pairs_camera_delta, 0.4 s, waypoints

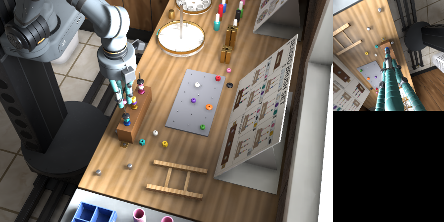R -129 -32 1230, 2 62 78, -100 5 -2, 16. Base. Camera 1122, -2 -62 -78

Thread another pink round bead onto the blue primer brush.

position x=+0 y=+14 z=+19 rotation rx=+0.0 ry=+0.0 rz=-0.1 grip=-3
